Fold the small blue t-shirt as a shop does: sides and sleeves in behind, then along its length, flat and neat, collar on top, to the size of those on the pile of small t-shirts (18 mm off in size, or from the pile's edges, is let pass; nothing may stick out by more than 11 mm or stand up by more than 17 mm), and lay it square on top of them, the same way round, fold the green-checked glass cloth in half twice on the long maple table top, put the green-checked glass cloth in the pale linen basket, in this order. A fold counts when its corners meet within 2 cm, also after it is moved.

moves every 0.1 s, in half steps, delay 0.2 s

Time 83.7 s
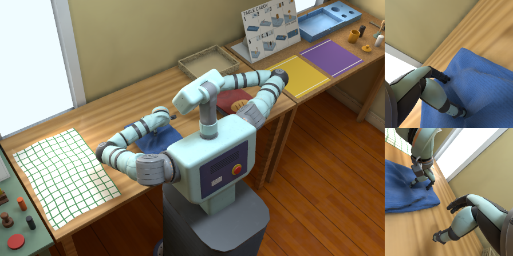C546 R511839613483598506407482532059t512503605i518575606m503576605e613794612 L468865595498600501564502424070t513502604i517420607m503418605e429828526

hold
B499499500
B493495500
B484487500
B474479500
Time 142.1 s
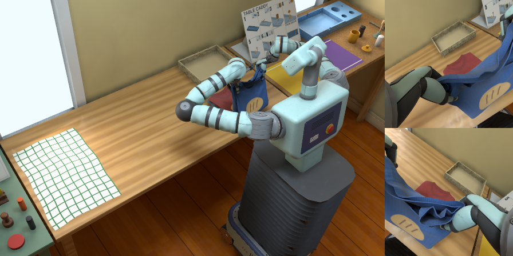C546 R601821644500590456441535573002t512526606i521540605m506542606e672808678 L569821619543590491558465427003t513473605i517456606m504458606e509797560

R491506511495500494500 L492506512495500494500
R490506512495500494500 L491506514495500494500
R489506515493500495500 L488508514493500495500
R489510515492500494500 L488510514492500494500
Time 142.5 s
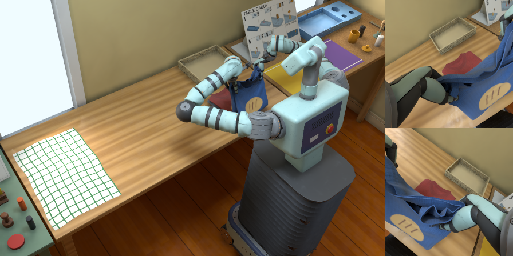C546 R599822647503588452443541571002t512526606i521540605m506542606e671809678 L567822621547588487557459429003t513473605i517456606m504458606e510799560

R489510515492500494500 L489510515492500494500
R490510512492500494500e486516494 L489510515492500494500
R490510512493500493500e486516494 L490510512493500493500
R491510514493500493500 L490510512493500493500
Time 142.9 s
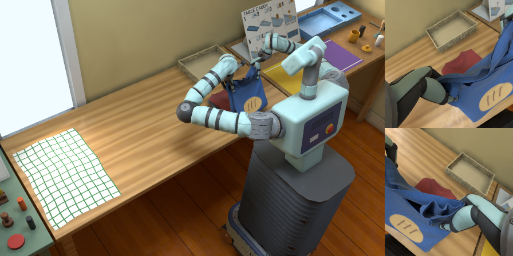C546 R596825651507584446445548568002t512526606i521540605m506542606e670811677 L564825625550584481555452432003t513473605i517456606m504458606e511801561

R490512512492500494500 L490510512492500494500
R490512512492500494500 L491512511492500494500e507518513
R491512514492500494500 L491512511492500494500
R491514511493502493500 L490514512492500494500
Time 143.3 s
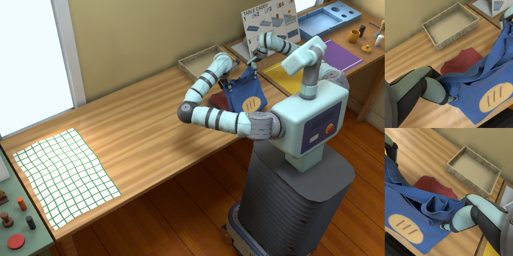C546 R594828653512580441448556565002t512526606i521540605m506542606e667813676 L562828628555580476552445435003t513473605i517456606m504458606e512803563

R491512511493500493500 L490512512492500494500
R491512511492500494500 L491512511490500493500
R493514510492500494500 L493514510492500491500
R493514510490500493500 L493514510493498493500
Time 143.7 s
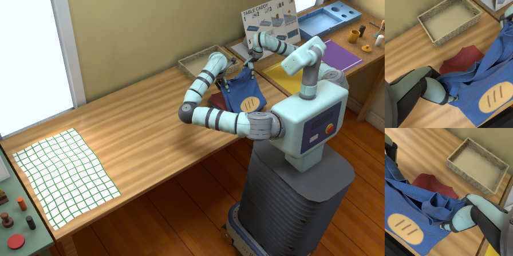C546 R591831656516575436451563561002t512526606i521540605m506542606e665814676 L560831631559575470549437439003t513473605i517456606m504458606e513806565

R491514511490500493500 L493514510492498494500
R493512510493500493500 L493514510492500494500
R493512510493500493500 L493514510492500494500
R494514508492500494500 L491512508492500494500
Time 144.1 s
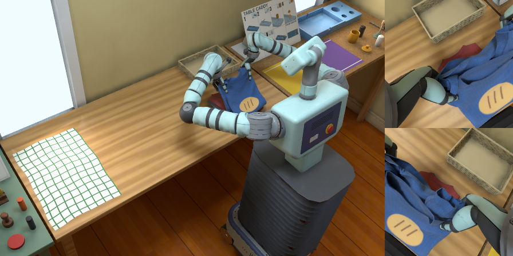C546 R589835659520569431455570556002t511526606i521539605m506542606e662815675 L558835633563569465545431444003t513473605i517456606m504458606e514808567

R493514507492500494500 L491512508490500493500
R494514508492500494500e479508489 L494514508490500493500
R494514508490502493500e479508489 L495514507493500493500
R495514507490502493500 L493514507493500493500
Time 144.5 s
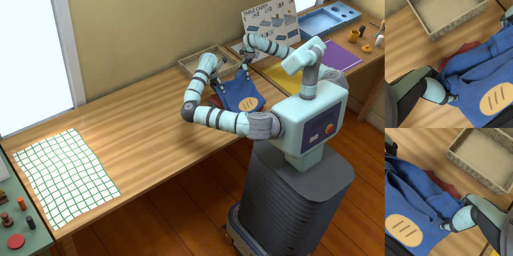C546 R588838661524563426459575551002t511526606i521539605m506542606e659815675 L556838636567563460541424449003t513473605i517456606m504458606e515809570

R495514507493500493500 L493514507492500494500
R494512508493498493500 L495512507492500494500
R494512505492500494500 L495514507492500494500
R494514505492500494500 L495514507490500493500
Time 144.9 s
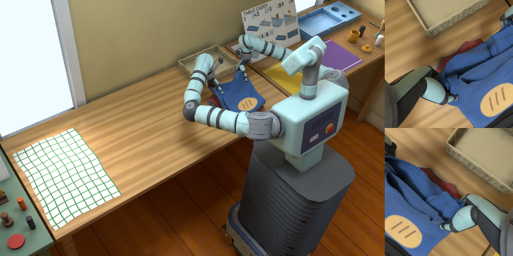C546 R586842663527556422464581546002t511526606i521539605m506542606e655816673 L554842637570556457537419454003t513473605i517456606m504458606e517810572

R495514507492500494500 L495512507492500494500
R497512506493500493500 L496512504492500494500e513512518
R497510503495500494500 L497512503493500495500
R497508503496500496500 L497508503496500496500
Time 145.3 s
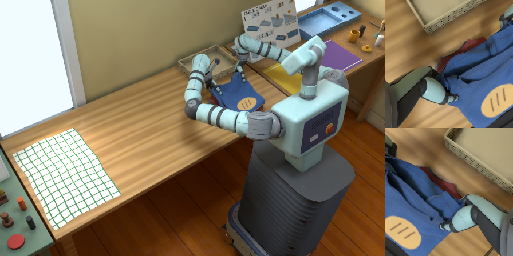C546 R585845665530549418468586540002t511526606i521539605m506542606e651815672 L553845639573550453532414460003t513473605i517456606m504458606e520811575

R499504501496500496500 L497504503496500496500
R500504500496500498500 L500504500
R500502500496500498500 L500502500496500498500
R500500500499500499500
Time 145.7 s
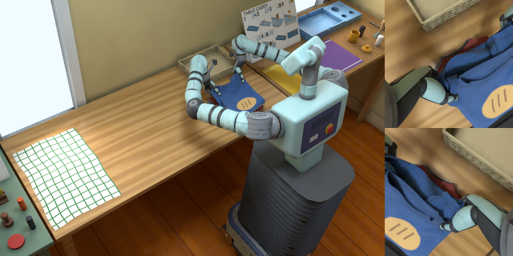C546 R584848666532545417471588537002t511526606i521539605m506542606e648815671 L552848640575545451529412463003t513473606i517456606m504458606e522812578

L501498499
hold
hold
R504498499499500499500 L501498499
R503500500497500497500 L500500500497500497500
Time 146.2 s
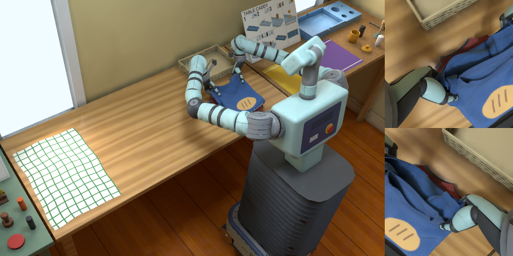C546 R584848666532544416471589535002t511526606i521539605m506542606e647815670 L552848640575544450528411465003t513473606i517457606m504458606e522812579

R500502500497500497500 L500502500496500496500
R500504500494500497500 L500504500496500496500
R500504500494500497500 L500504500496500496500
R501502499496500496500 L500504500494500497500
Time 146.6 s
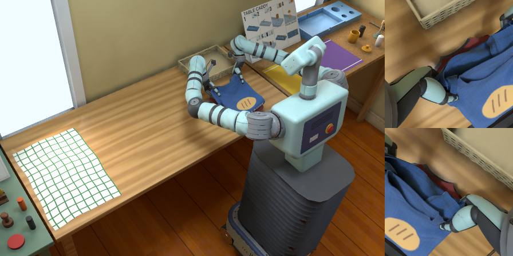C546 R584849666533541415473590533002t511526606i521539605m506542606e646815670 L552849641576541449526409467003t513473606i517457606m504458606e523812579

R501502499496500496500 L501504499494500497500
R500504500496500496500 L501502499496500496500
R500504500497500497500 L500502500497500497500
R501500499496500498500 L500502500
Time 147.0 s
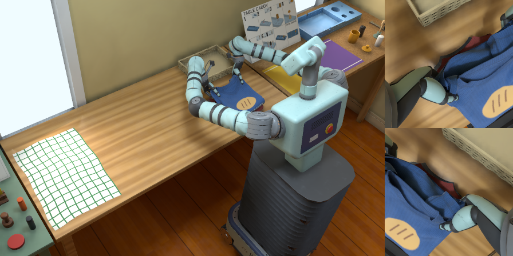C546 R583850667534537414476592530002t511526606i521539605m506542606e644814669 L552850641577536448524407470003t513473606i517457606m504458606e524813581

R503498497 L501500499499500499500
hold
hold
hold
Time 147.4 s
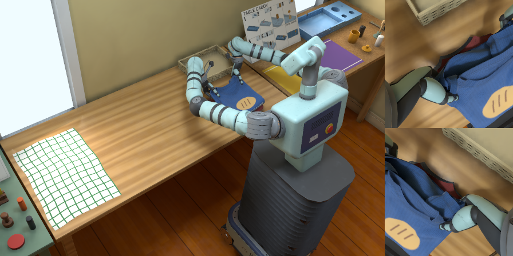C546 R583851667535534413477593528002t511526606i521539605m506542606e642814668 L551851641578534447522407472003t513473606i517457606m504458606e525813582

Rt503524492i496492496m499494497 L502496496t502479492i500513494m500505496
R503494497t502509496i497504500m498506499 L502494496t501493497i501497500m499493499
R503492497t502492499i499519502m499517501 L503492497t500509499i500482501m499482500
R503492497t502485499i500525501m499520500 L503492497t499515499i498479500m500481500
R503492497t501482499i499523499m499516499 Lt499518500i498482499m500486499
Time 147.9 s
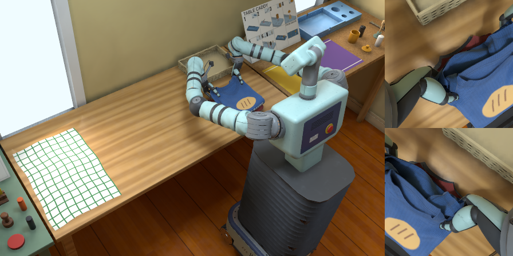C546 R583851667535534413477593528005t511528605i519544606m505546605e642814668 L551851641578534447522407472006t514472605i520454606m503453606e525813582

Rt500489499i498512498m499509499 L500494497t500510500i499489498m500490499
R503494497t500496500i499504499m499509500 L500494497t500504500i500495499m500490499
Rm499508500 L501494499i500499500m500492500
R503494497 L503494497m500494500
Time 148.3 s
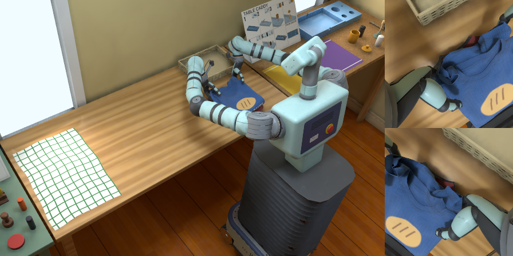C546 R583850667535534413477593528041t513511604i518567605m504563605e642813669 L551850641578535447522407472040t513488605i518434605m503437605e525812582

R503494497t500501500i500499500m500505500 L502494496
R503494497 L502494496
R503494497m500502500 L503494497
R503492497 L503494497m500499500
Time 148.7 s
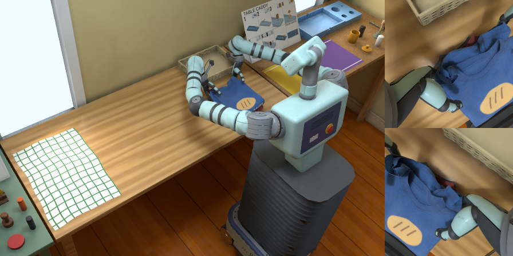C546 R583849666535534413477593528044t513512605i518567605m503569605e643813669 L551849641578534447522407472044t513488605i518434605m503431605e524812582

L503494497m500502500
Rm500497500 Lm500503500
hold
L501496499
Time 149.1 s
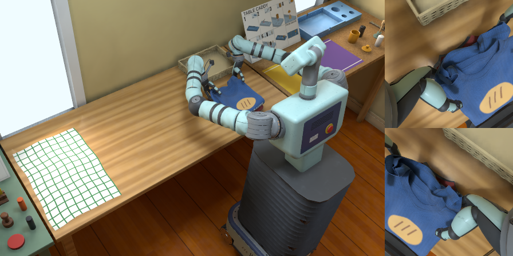C546 R584849666535534413477593528044t513512604i518567605m503570605e643813669 L552849641578534447522407472044t513488605i518434605m503431605e524811582

hold
hold
R504496499 L499496496
R507496502 L497496494
R508498503 L496498493
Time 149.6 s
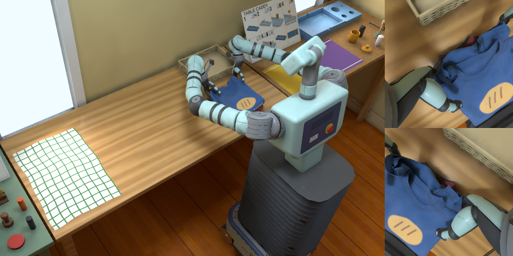C546 R584848666535534413477593528043t513512604i518567605m503567605e643813669 L552848641578534447522407472043t513488605i518434605m503433605e524811582

R510498505 L493498493
R511498506 L491498490
R512498508 L489500488
R515498511 L486500488
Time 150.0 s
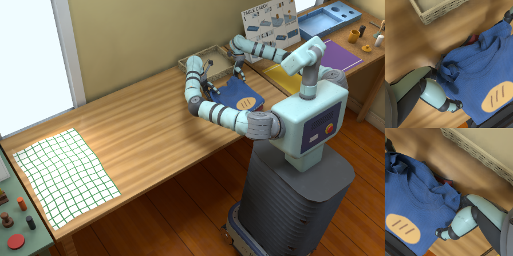C546 R585849668535534413477593528043t513512604i518567605m503567605e644813670 L550849640578534447522407472043t513488605i518434605m503433605e523811581

R515498513 L485498487
R515498513 L485498487
R516498512 L485498487
R518498513 L482498487
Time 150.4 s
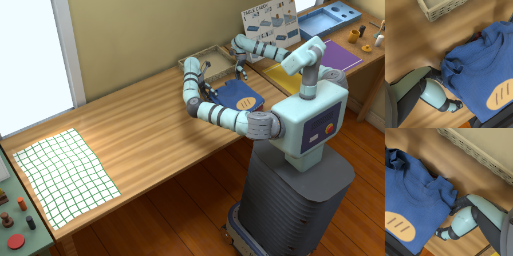C546 R588849671535534413477593528043t513512604i518567605m503567605e646812671 L547849637578534447522407472043t513488605i518434605m503433605e522811579

R518498513 L482498487
R518498513 L484498485
R516496512e503488503 L485498487
R515496511503500500500e504486504 L488496487501500501500
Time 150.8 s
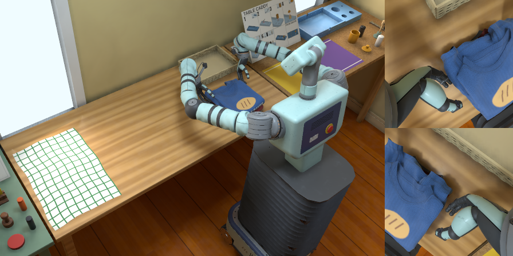C546 R591849674535534413477593528043t513512604i518567605m503567605e648812672 L542849635578534447522407472043t513488605i518434605m503433605e520811576

R514494509504500502500e507492505 L489492488503500503500
R513488505504500504500e511496506 L491488490504500504500
R513480505505500506500 L493482490505500506500
R513476505507500505500 L493476490508500506500
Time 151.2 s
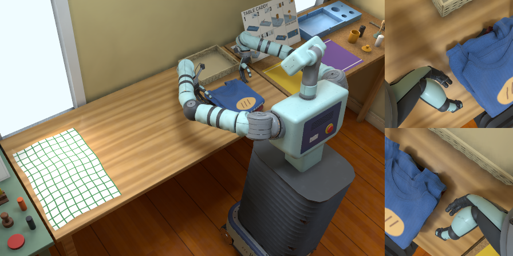C546 R594849677534536413477593529042t513512604i518567605m503567605e651810673 L539849633577536448523407470043t513488605i518434605m503433605e518810574

R511474503507500505500 L493474490507500505500e495496491
R508472503508500506500 L496474493505500506500e496496493
R507474502507500507500 L497474494505500506500e496492493
R504476499505500506500 L500476497507500505500
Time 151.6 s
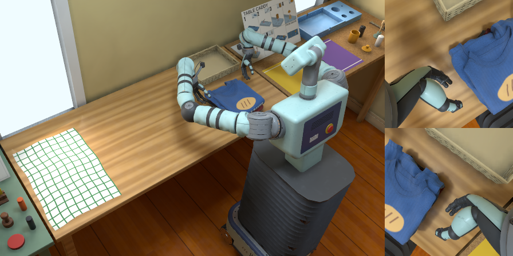C546 R596844678533542415473590534042t513512604i518567605m503567605e656808676 L537844631576542450527410466043t513488605i518434605m503433605e516809570

R503478497507500505500 L501476499508500506500
R503480497508500506500 L503478497508500506500
R501480499507500507500 L502480496508500506500
R500480497507500507500 L503480497508500506500
